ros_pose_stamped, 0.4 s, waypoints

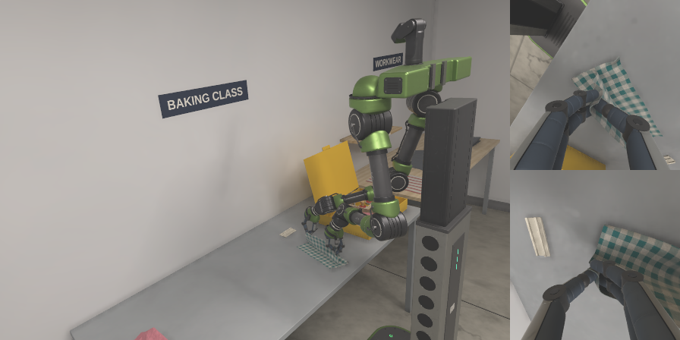R 542 73 83, 29 6 -96, -95 -10 -29, 0, tips 0 -3 145, 12 2 147, -12 6 147. L 319 123 82, 5 -19 -98, 77 63 -8, 0, tips 0 5 145, 12 -3 147, -12 -2 147. Base. Camera -569 1332 1040, 73 -61 -32, -66 -74 -10
right_pose: {position: {x: 0.5416, y: 0.0732, z: 0.0831}, orientation: {x: -0.735, y: 0.662, z: -0.088, w: 0.121}}
right_gripper: {position: 0.0000}
right_thumb: {thumb_x: 0.0000, thumb_y: -0.0027, thumb_z: 0.1453}
right_index: {index_x: 0.0115, index_y: 0.0019, index_z: 0.1466}
right_middle: {middle_x: -0.0115, middle_y: 0.0059, middle_z: 0.1474}
left_pose: {position: {x: 0.3187, y: 0.1234, z: 0.0815}, orientation: {x: 0.424, y: 0.900, z: -0.076, w: 0.066}}
left_gripper: {position: 0.0000}
left_thumb: {thumb_x: 0.0000, thumb_y: 0.0046, thumb_z: 0.1447}
left_index: {index_x: 0.0115, index_y: -0.0030, index_z: 0.1468}
left_middle: {middle_x: -0.0115, middle_y: -0.0023, middle_z: 0.1470}
base: {forward: 0.0000, left: 0.0000, turn_left: 0.000}

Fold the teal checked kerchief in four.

right_pose: {position: {x: 0.5317, y: 0.0277, z: 0.1092}, orientation: {x: -0.734, y: 0.662, z: -0.089, w: 0.120}}
right_thumb: {thumb_x: 0.0000, thumb_y: 0.0208, thumb_z: 0.1306}
right_index: {index_x: 0.0115, index_y: -0.0173, index_z: 0.1359}
right_middle: {middle_x: -0.0115, middle_y: -0.0136, middle_z: 0.1374}
left_pose: {position: {x: 0.3075, y: 0.0783, z: 0.1077}, orientation: {x: 0.425, y: 0.900, z: -0.078, w: 0.065}}
left_gripper: {position: 0.0006}
left_thumb: {thumb_x: 0.0000, thumb_y: -0.0184, thumb_z: 0.1310}
left_index: {index_x: 0.0115, index_y: 0.0166, index_z: 0.1362}
left_middle: {middle_x: -0.0115, middle_y: 0.0170, middle_z: 0.1361}
base: {forward: 0.0001, left: -0.0002, turn_left: 0.000}
